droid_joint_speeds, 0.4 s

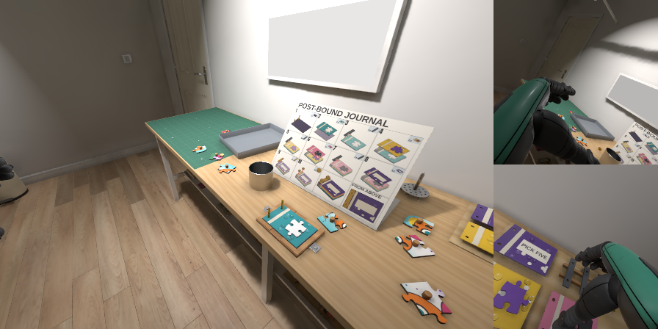R joints 91 93 -77 91 58 -58 58, 526 -630 114, 13 -3 -99, 65 -75 11, 96, tips 15 -9 124, 21 103 125, 4 102 125, -12 103 122, -28 101 104. L joints -10 12 70 140 104 -56 26, 363 393 286, 69 -71 -14, -69 -60 -41, 96, tips 15 12 123, 21 -106 124, 4 -106 125, -13 -107 122, -28 -104 102. Torso joints 151. Base. Head 8 17. Camera 206 12 451, 85 13 -52, 13 -99 -3

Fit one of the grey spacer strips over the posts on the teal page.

[0.24, -0.61, -0.14, -1.48, 0.47, 0.02, -1.06, 0.00, 0.000, 0.000, 0.000, 0.000, 0.000, 0.000, 0.000, 0.000, 0.000, 0.000, 0.000, 0.000, 0.000, 0.000, 0.000, 0.00, -0.01, -0.01, 0.00, 0.00, 0.00, -0.01, 0.00, 0.000, 0.000, 0.000, 0.000, 0.000, 0.000, 0.000, 0.000, 0.000, 0.000, 0.000, 0.000, 0.000, 0.000, 0.000, 0.003, 0.000, 0.000, 0.000, 0.00, 0.00]
